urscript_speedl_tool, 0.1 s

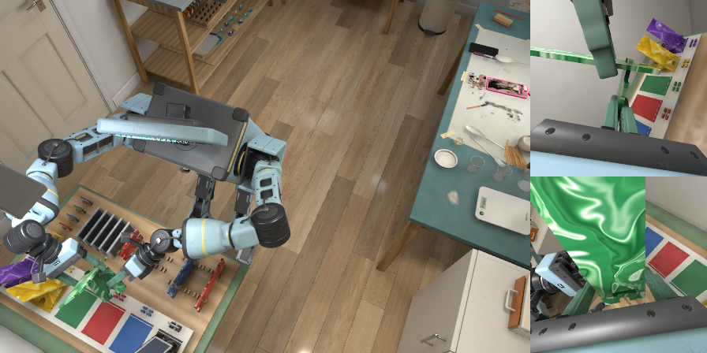R -512 1091 326, 52 82 -24, -80 38 -46, 81. L -460 1134 320, -80 40 -45, 0 74 67, 5. Base. Camera 1417, -1 86 51, 100 1 0

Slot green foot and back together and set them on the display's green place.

speedl(in_tool([0.000, 0.000, 0.000, 0.00, 0.00, 0.00]), a=5) # right
rq_move(91) # right
speedl(in_tool([0.025, 0.004, 0.004, 0.00, 0.00, 0.00]), a=5) # left
rq_move(254) # left
set_base([0.000, 0.000, 0.00])
